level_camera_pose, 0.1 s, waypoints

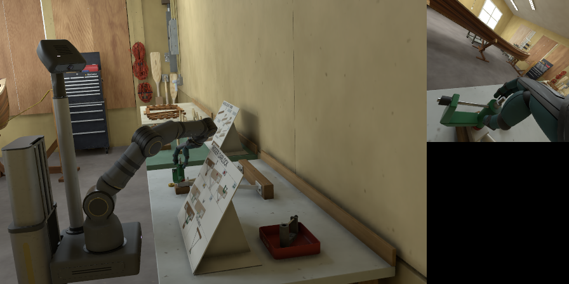R -167 462 1719, -25 97 -1, -68 -16 71, 40, tips 13 13 104, 18 65 106, 3 66 105. Base. Camera 587, -1 21 98, 100 6 0
R458615680475597499432484571040t500500500i500500500m500500500 B500500500

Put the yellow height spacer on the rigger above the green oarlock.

R458600682477597499441487580040 B500501500
